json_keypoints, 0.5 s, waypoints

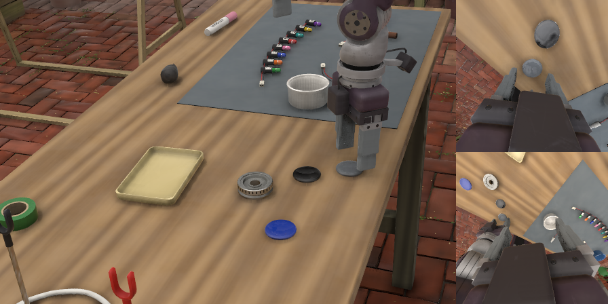R 422 -250 248, 0 0 -100, 0 -100 0, 94. L 357 -83 32, 4 -1 -100, -8 -100 0, 61. Camera 873 713 592, -30 -81 -50, -92 39 -7
{"right": {"points": [421.9, -249.8, 367.7, 421.7, -192.7, 247.7, 421.6, -306.7, 247.6]}, "left": {"points": [352.9, -82.4, 152.0, 354.1, -123.9, 32.3, 360.9, -42.8, 31.9]}}

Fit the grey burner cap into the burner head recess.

{"right": {"points": [421.5, -249.9, 367.6, 421.4, -192.9, 247.7, 421.4, -306.9, 247.6]}, "left": {"points": [352.9, -83.3, 129.6, 353.9, -122.4, 9.7, 360.4, -45.3, 9.5]}}
